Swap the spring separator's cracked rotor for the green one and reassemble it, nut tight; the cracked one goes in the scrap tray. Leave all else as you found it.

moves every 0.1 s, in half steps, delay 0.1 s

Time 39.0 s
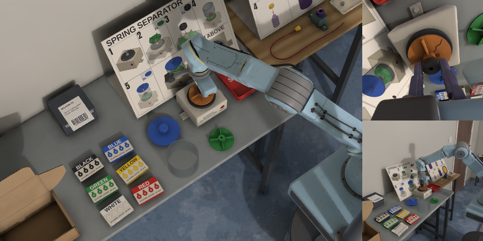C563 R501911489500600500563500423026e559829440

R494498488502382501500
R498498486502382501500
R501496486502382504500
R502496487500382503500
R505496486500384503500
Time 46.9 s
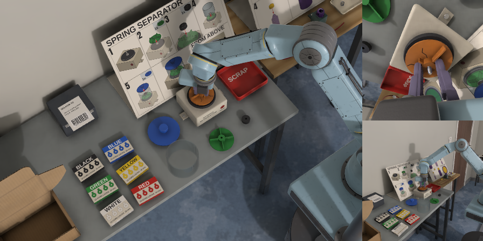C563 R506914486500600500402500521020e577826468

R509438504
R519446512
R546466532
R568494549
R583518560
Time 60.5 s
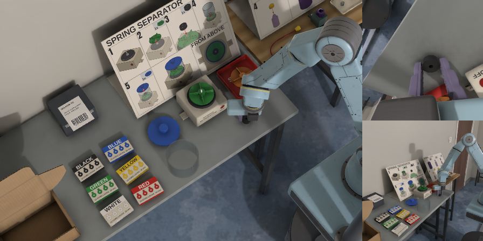C563 R542934472500600500400500501027e589816464

hold
hold
hold
hold
R497474500500498500500
R492448504500496500500
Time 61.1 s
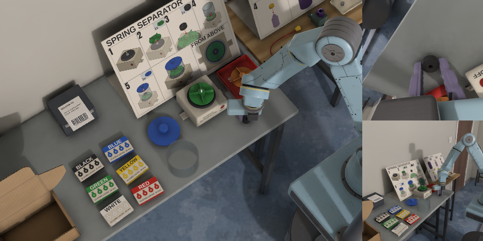C563 R542933472500600500400500501026e590815464

R477424510500490500500
R458412519500482500500
R440414527500474500500
R425424534500468500500
R413440540498464499500
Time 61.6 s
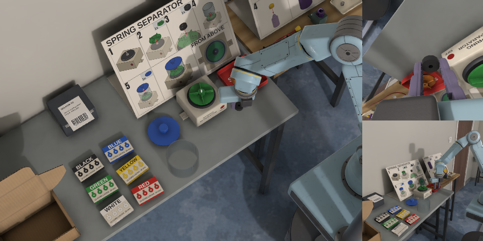C563 R531912477500600500401500485026e595813463

R404454541500460500500
R407478540500460500500
R417496538500464500500
R444516525502476501500
R470524513502488501500
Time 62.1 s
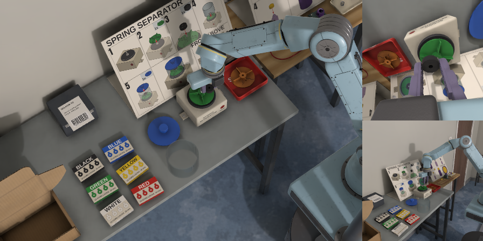C563 R508904487500600500412500453026e582824472

R491516506
R498508503
hold
hold
R500500503
R498500506
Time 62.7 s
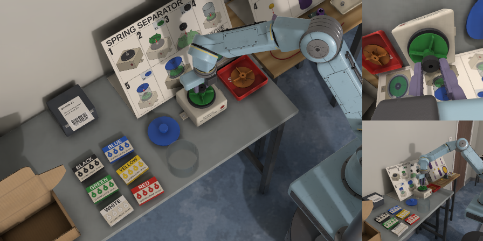C563 R506907488500600500413500450026e581826473

R497502510
R497504510
R498504506
R499508502
R500510500
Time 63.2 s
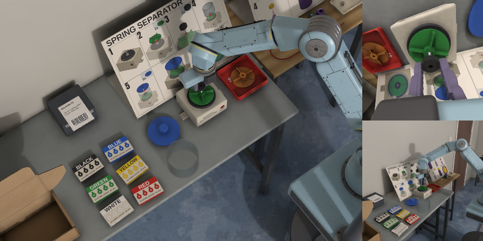C563 R505908490500600500413500450026e580827474

R500510500
R500512500
R500516500
R500500500500500500500
hold
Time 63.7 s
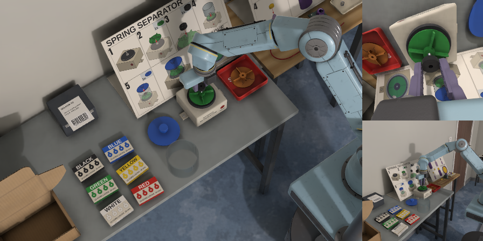C563 R505909490499600500413499450026e580827474

hold
hold
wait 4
R502500501500500497500
R502502501
R500508500
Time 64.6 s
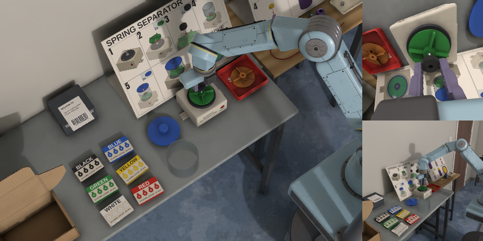C563 R506909490501600500413500450026e580827474

R500512500
R500516500
R500520500
R500500500
hold
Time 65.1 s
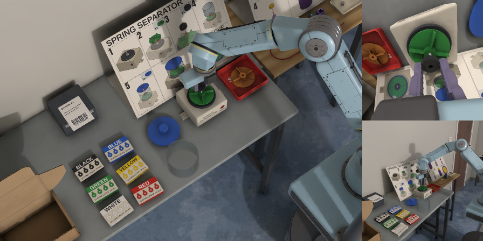C563 R506909490500600499413499450026e580827474

hold
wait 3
R500502500
R500504500
R500504500502500501500
hold
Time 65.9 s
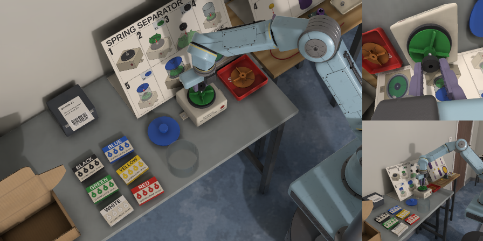C563 R506909490500600500413500450026e580827474

R500506500500500500500
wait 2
R500504500
R501504498
R498504499
hold
R497506500
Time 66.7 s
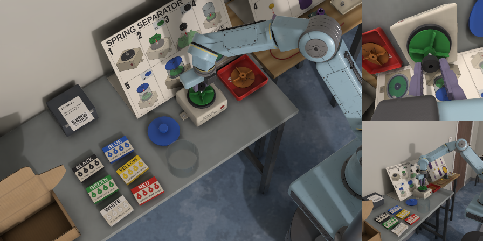C563 R506909490500600500413500450026e580827474

R498506503
R498504503
R499504504
R502504504
R505506504
hold
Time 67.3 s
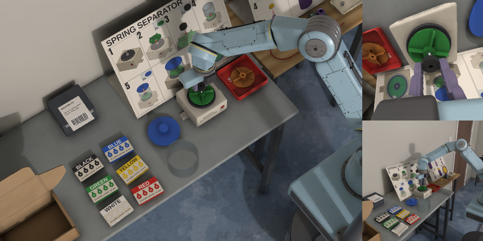C563 R505909490500600500413500450026e580827474

R504504501
R504504498
R504506498
R501506496
R498504496
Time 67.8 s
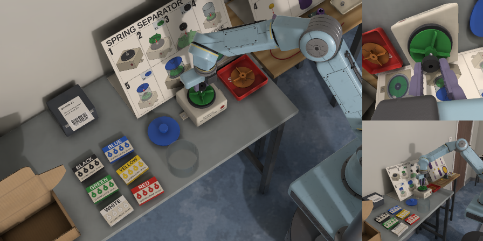C563 R506909490499600500413500450026e581827474

R496504495
hold
R496506499
hold
R494504501
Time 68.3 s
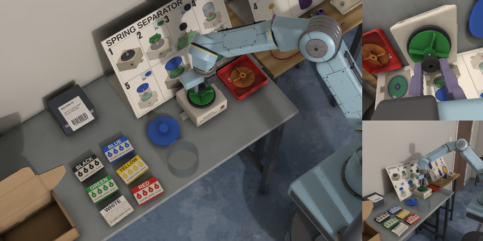C563 R506909490500600500413500450026e580827474

R495504504
R496506505
R498506506
R501504506
R502504507
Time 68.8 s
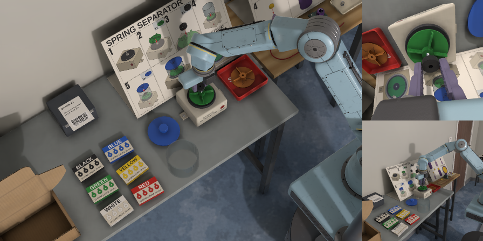C563 R505909490500600500413500450026e579828474

R504506505
R504506505
R505504504
R505506504
R506506502
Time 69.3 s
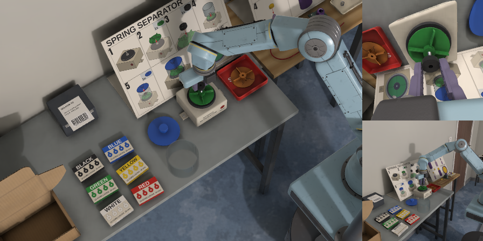C563 R505909491500600500413500450026e580827474

hold
R504504501
R506504499
R504506498
hold
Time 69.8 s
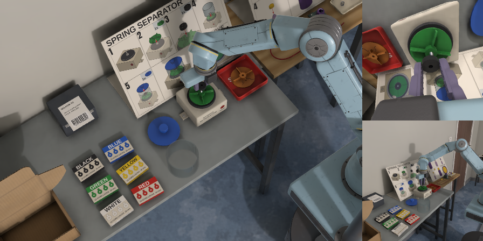C563 R506909491500600500413500450026e581827474

R501504496
hold
R499506494
R499506494
R499504494
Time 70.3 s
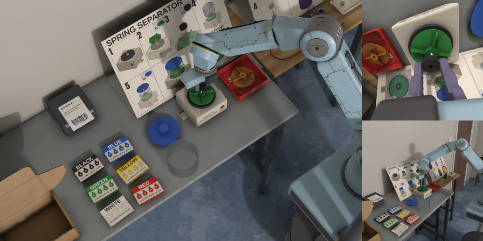C563 R506909490500600500413500450026e581827474

R498504493
hold
R498506499
R497506500
R497504500
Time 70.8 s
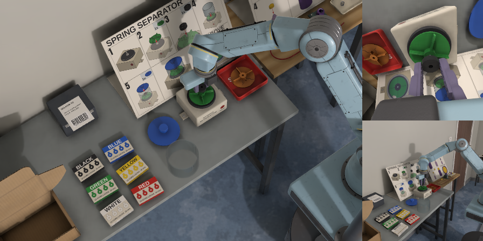C563 R506909489500600500413500450026e580827474

R496504502
R499500502
R500502500
R500504500
R500506500
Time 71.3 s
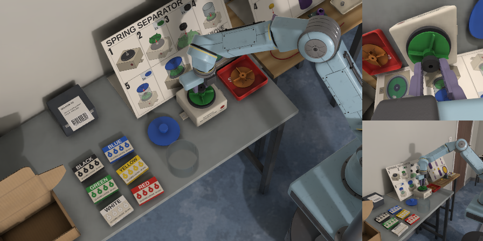C563 R506910489500600500413500450026e580827474

R500506500
R500506500
hold
R499506502
hold
R500508500
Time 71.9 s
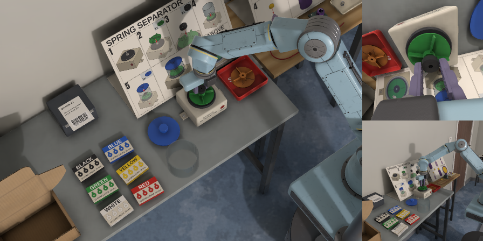C563 R506911489500600500413500450026e579828474

hold
R500506500
R500506500498500499500
hold
hold
R500500500500500500500
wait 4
R502502497500544500500
R506502492500588500500
R506502489500604500500
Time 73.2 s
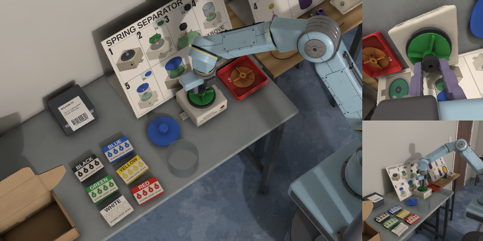C563 R506911489500600500404500471026e579826471

R501502488498604499500
R498502489498608499500
R497502488498610499500
R493502490498612499500
R492502491498610499500
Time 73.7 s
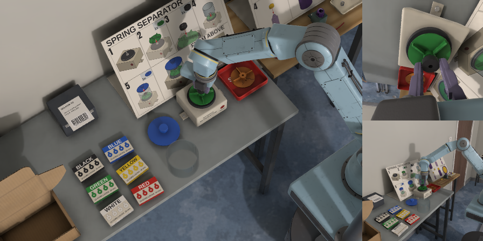C563 R506911485500600500423500564026e576823463

R490502493498612499500
R488502496497610498500
R487502498497612498500
R486502502498614499500
R486502505498616499500
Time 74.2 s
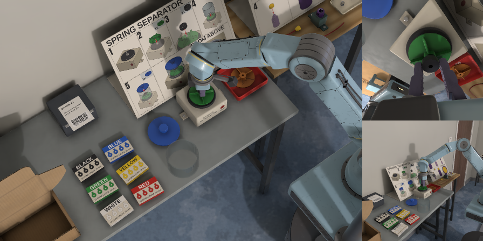C563 R503911483500600501517499599026e571823454

R487502508497616500500
R488502509497616500500
R490502513497616500500
R492502514497618500500
R496502515497616500500
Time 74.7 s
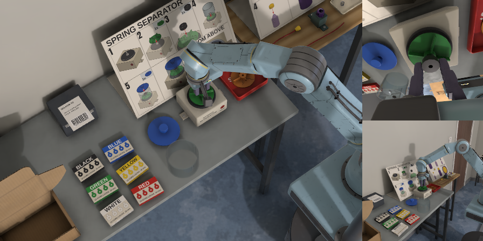C563 R500911485500600501595500531026e565826447

R499502514497614500500
R502502517497616500500
R505502516498618499500
R508502513498616499500
R512502511498614499500
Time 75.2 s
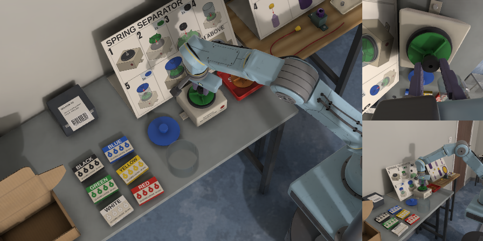C563 R500910488500600500571500430026e560829441

R513502510498616499500
R515502506498618499500
R515502504498614499500
R514502501497616498500
R514502498497616498500
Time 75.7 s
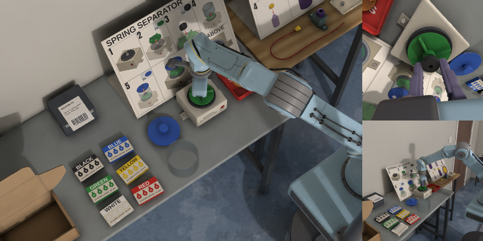C563 R503910490500600501471501404026e555832432

R514502495498616499500
R510502493500616500500
R508502493498596499500
R505502496500552500500
R503502500500516500500
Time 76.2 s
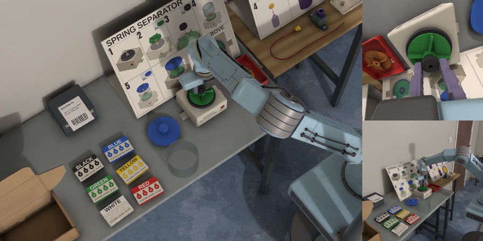C563 R506910488500600500405500470026e550837423

hold
hold
R506502505500498500511e497506498
R511502508500490500500e497504498
R508502513500450500500e507490518
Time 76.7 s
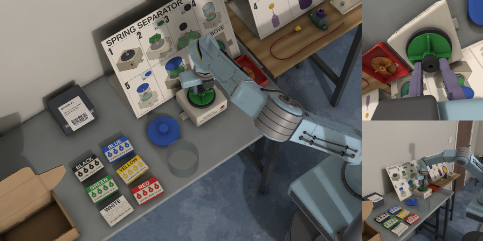C563 R507911488500600500404500472031e550838422

R496500515500408500500
R489500514500388500500
R486500509500384503500
R482500507500382503500
R482500504500384500500
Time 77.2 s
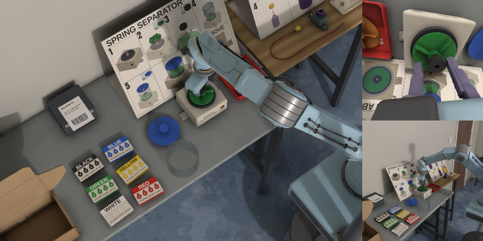C563 R505911491500600500462500408038e555832433

R482500501500384500500
R481500496502384501500
R483500492502386501500
R484500488500384500500
R488500486500384500500
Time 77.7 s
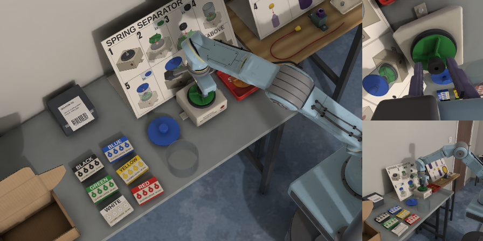C563 R500911491500600500564500423038e559830443

R490500483502382501500
R496500482502384501500
R499500482500384500500
R502500481500384500500
R506500482502386501500
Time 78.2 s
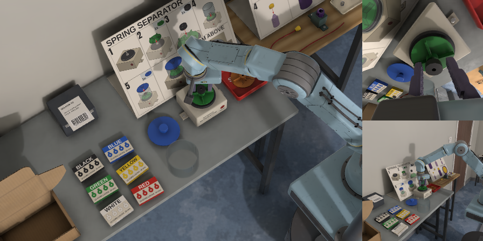C563 R499911486500600500598500522038e564827449

R512500484502386501500
R514502485502384501500
R516502489500384500500
R516500495500386500500
R517500498502386501500
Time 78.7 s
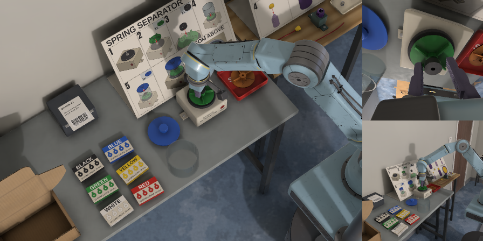C563 R502911483500600500527500596038e570824456

R517500500502390501500
R516500505502390501500
R516500509500392500500
R514500511500390500500
R510500513500390503500
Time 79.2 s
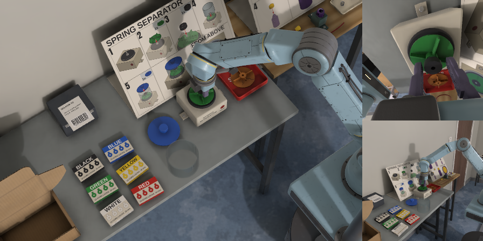C563 R506911484500600500431500572038e577823464

R506502515500388503500
R505502516500394500500
R501500516500396500500
R498500516502394501500e506512525
R495500514502412501481
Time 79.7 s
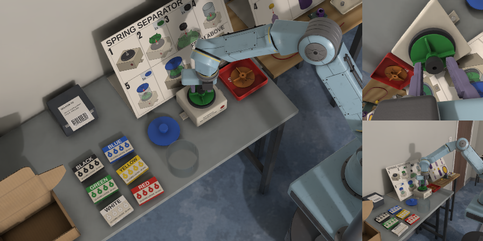C563 R508912488500600500402500479038e580826472

R492500504500452500500
R491500498
hold
hold
hold
